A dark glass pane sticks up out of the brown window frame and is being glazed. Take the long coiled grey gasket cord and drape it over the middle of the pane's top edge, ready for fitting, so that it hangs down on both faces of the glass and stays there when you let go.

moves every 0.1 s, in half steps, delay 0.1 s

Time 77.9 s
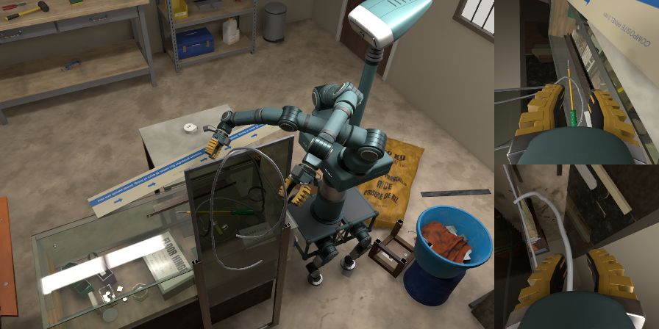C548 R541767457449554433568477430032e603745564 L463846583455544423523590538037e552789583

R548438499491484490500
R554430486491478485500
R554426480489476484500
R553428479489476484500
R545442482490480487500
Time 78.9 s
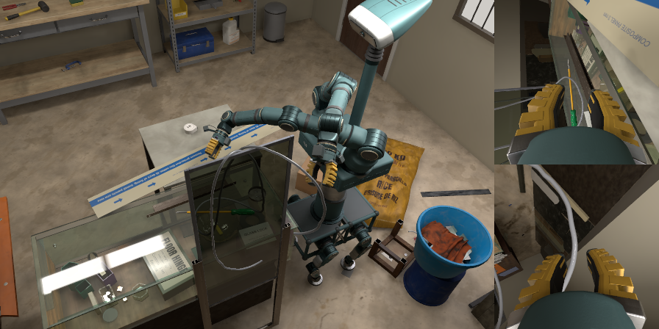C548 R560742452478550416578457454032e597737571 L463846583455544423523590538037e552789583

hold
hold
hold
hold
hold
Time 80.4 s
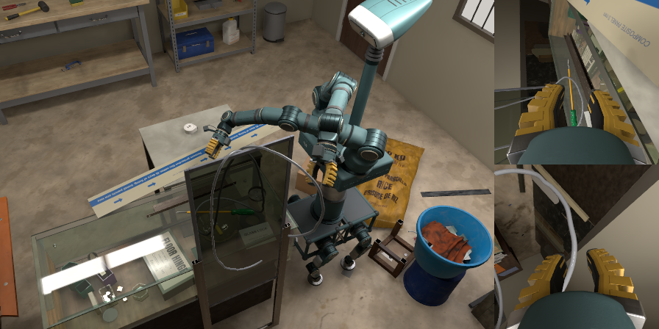C548 R560742452478550416578457454032e597737571 L463846583455544423523590538037e552789583

hold
hold
hold
hold
hold
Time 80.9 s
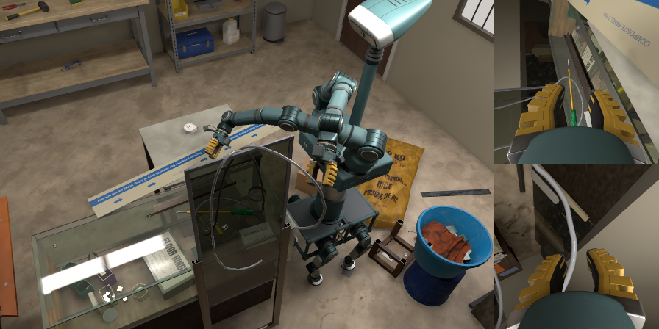C548 R560742452478550416578457454032e597737571 L463846583455544423523590538037e552789583

hold
hold
hold
hold
hold
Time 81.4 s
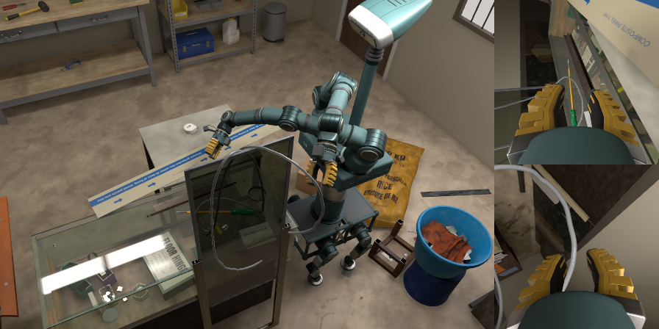C548 R560742452478550416578457454032e597737571 L463846583455544423523590538037e552789583

hold
hold
hold
hold
hold
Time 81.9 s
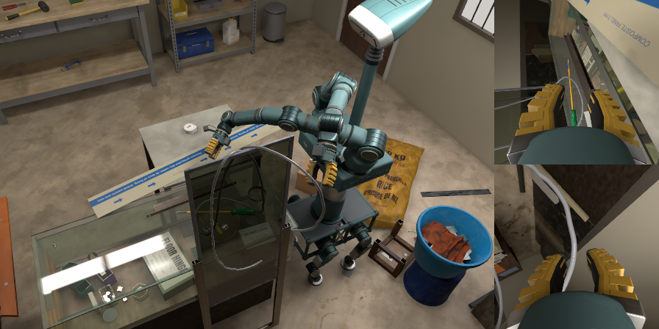C548 R560742452478550416578457454032e597737571 L463846583455544423523590538037e552789583

hold
hold
hold
hold
hold
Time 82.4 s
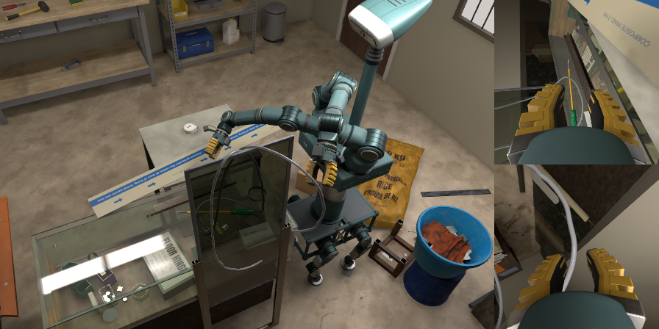C548 R560742452478550416578457454032e597737571 L463846583455544423523590538037e552789583

hold
hold
hold
hold
hold
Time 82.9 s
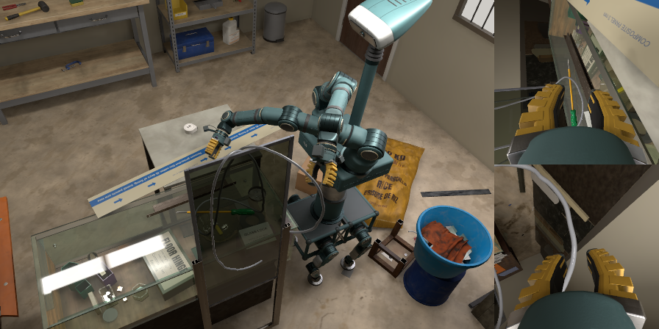C548 R560742452478550416578457454032e597737571 L463846583455544423523590538037e552789583

hold
hold
hold
hold
hold
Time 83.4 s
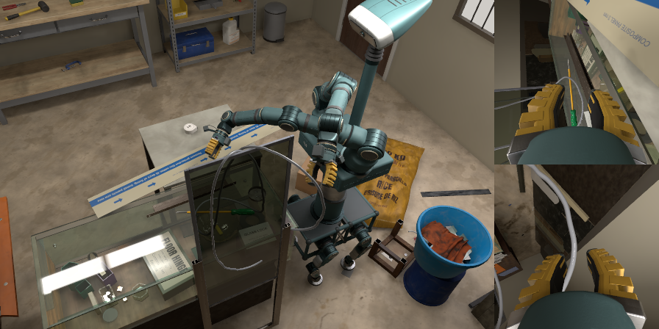C548 R560742452478550416578457454032e597737571 L463846583455544423523590538037e552789583

hold
hold
hold
hold
R501508507506500502500
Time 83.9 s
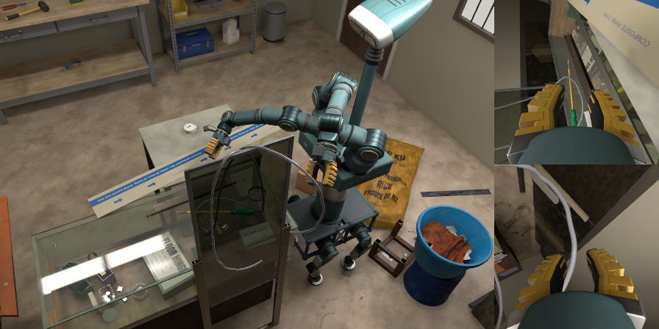C548 R560742452478550416578457454032e597737571 L463846583455544423523590538037e552789583

R501516513512500503500
R502526520520500504500
R500532526526500505503
R501536529528500506500
R500536530528498506504
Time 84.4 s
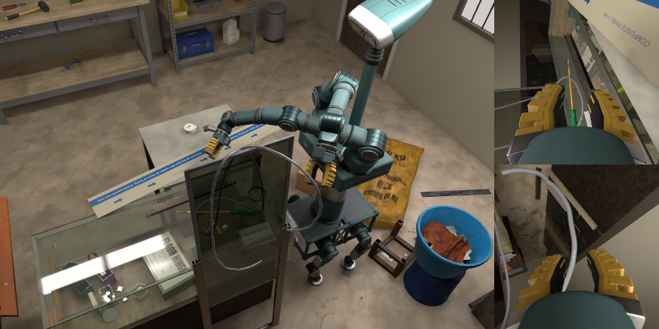C548 R560748457476562425579467448032e598737571 L463846583455544423523590538037e552789583

R500536530528498506500
R501536529528500506507
R502534525528500506500
R501530522524500504507
R499530522522500505500
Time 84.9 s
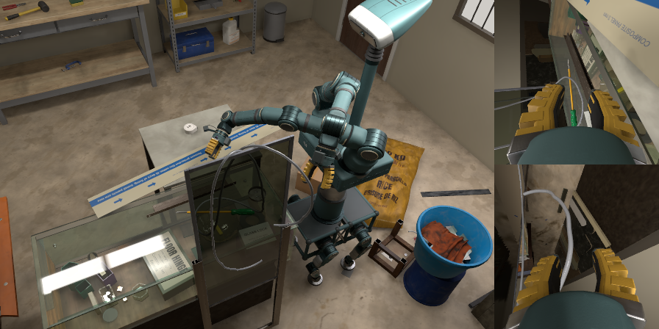C548 R561757464473577442581485443052e600737571 L463846583455544423523590538037e552789583

R501532522524498506507
R502530520524498504500
R502528520524500504508
R499530522524500506500
R502530520522500505504
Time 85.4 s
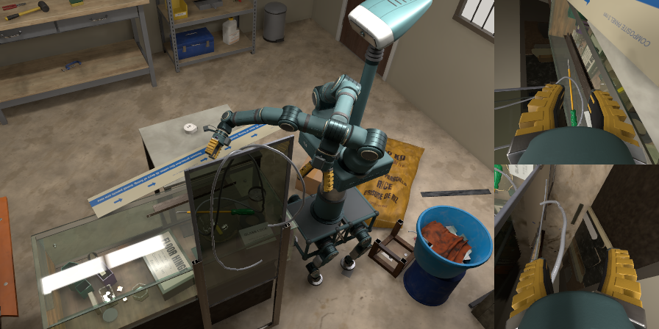C548 R561765470470586459581501442072e601739569 L463846583455544423523590538037e552789583

R502524516518500503500
R502516512514500502500
R499510508508500501500
hold
hold
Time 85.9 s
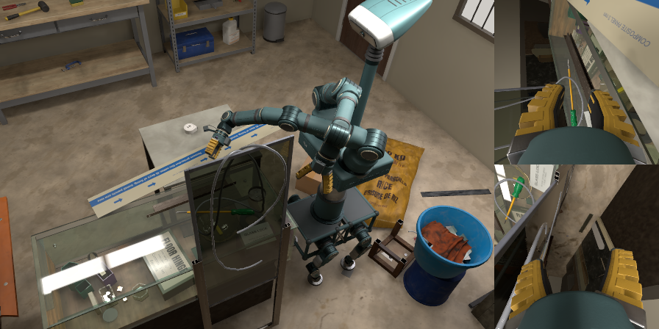C548 R561770473468590470581510443076e601741567 L463846583455544423523590538037e552789583

hold
hold
hold
hold
hold
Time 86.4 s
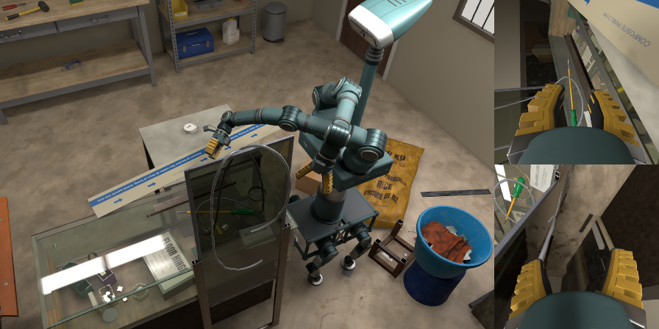C548 R561769473468590470581510443076e602741567 L463846583455544423523590538037e552789583

hold
hold
hold
hold
hold
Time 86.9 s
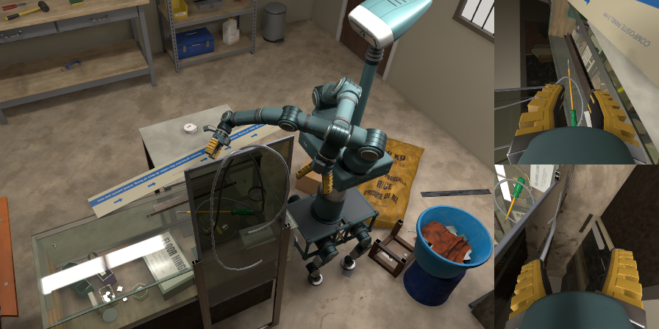C548 R561769473468590470581510443076e602741567 L463846583455544423523590538037e552789583

hold
hold
hold
hold
hold
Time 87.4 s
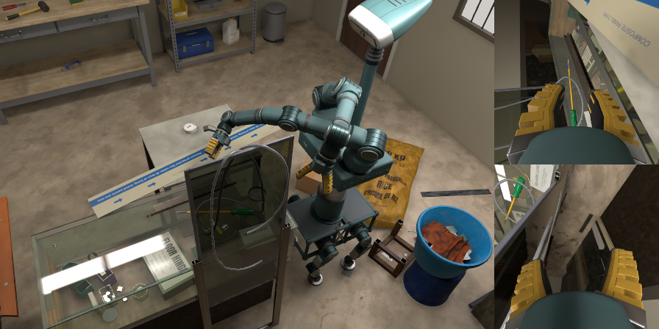C548 R561769473468590470581510443076e602741567 L463846583455544423523590538037e552789583

hold
hold
hold
hold
R507488505498494499500
R515476511496488498500
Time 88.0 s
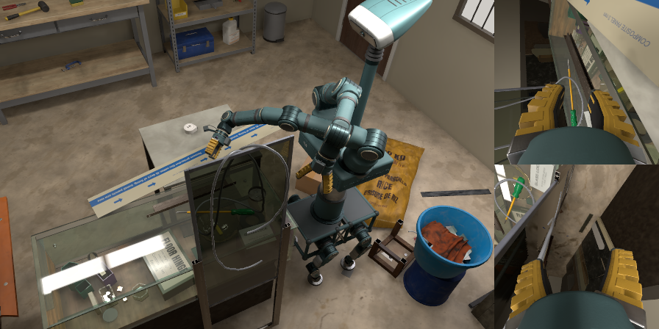C548 R561769473468590470581510443076e602741567 L463846583455544423523590538037e552789583

R523462517495482496500e512470527
R526454520493478495500
R528446521493476495500
R531442524492474492500 L500500500
R533440525492472492500
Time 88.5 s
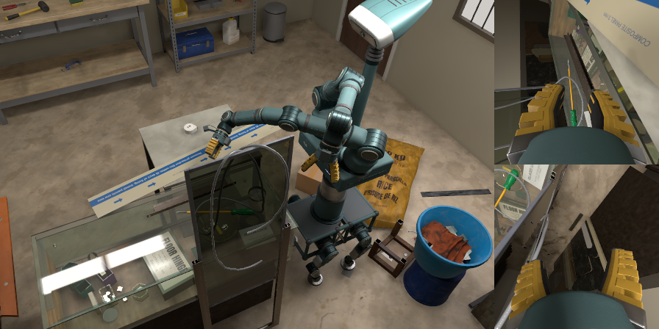C548 R567760477477589462590505457076e604733575 L463846583455544423523590538037e552789583

R533442525492472494500
R530448522493474495500
R524456519495478496500
R520464515495482496500
R515474511497488497500
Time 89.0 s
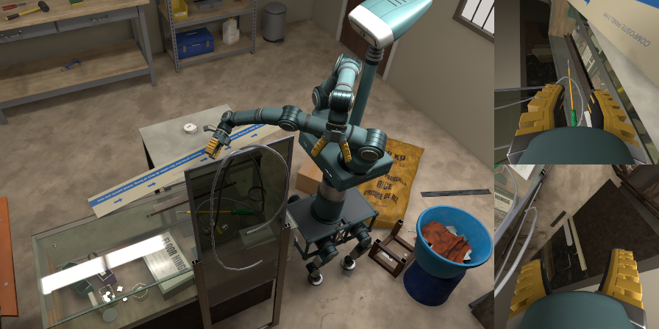C548 R575745483492587452598498479076e602725585 L463846583455544423523590538037e552789583

R508488506499494497500
hold
hold
hold
hold
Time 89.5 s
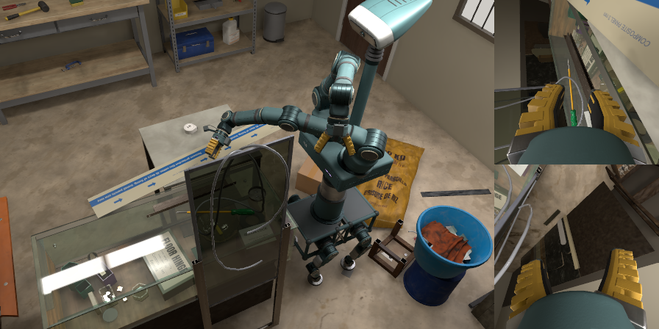C548 R577742485496587450599496485076e601724587 L463846583455544423523590538037e552789583

hold
hold
hold
hold
hold
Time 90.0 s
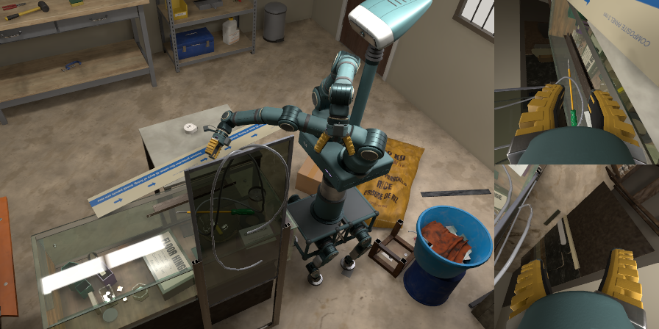C548 R577742485496587450599496485076e601724587 L463846583455544423523590538037e552789583

hold
hold
hold
hold
hold
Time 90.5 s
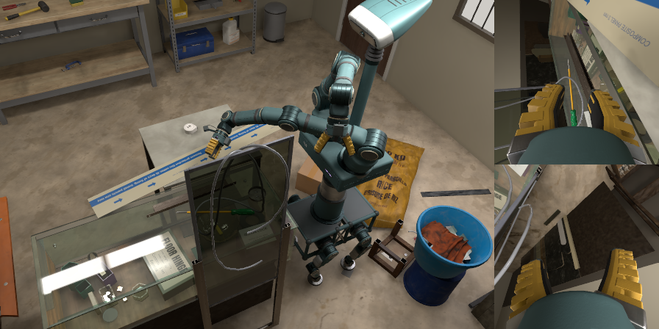C548 R577742485496587450599496485076e601724587 L463846583455544423523590538037e552789583

done
